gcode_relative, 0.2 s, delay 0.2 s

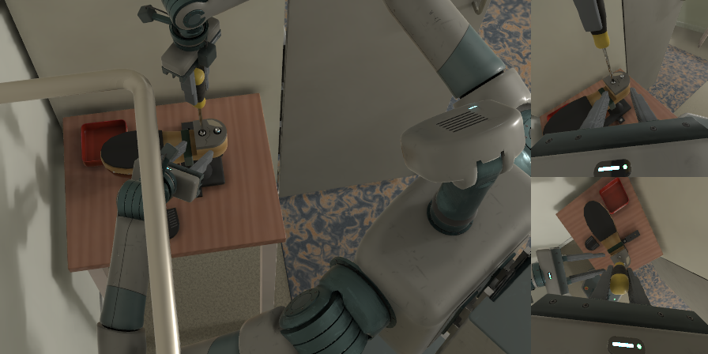R 613 41 347, 0 1 -100, 28 -96 -1, 31. L 570 95 218, 33 -73 -60, -91 -42 0, 50. Base. Camera -95 530 1586, 34 -33 -88, -68 -73 1

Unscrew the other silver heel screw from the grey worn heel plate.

T1 G91 G1 X0.3 Y0.3 Z0.9 A-0.3 B0.1 C-23.8 S0.0
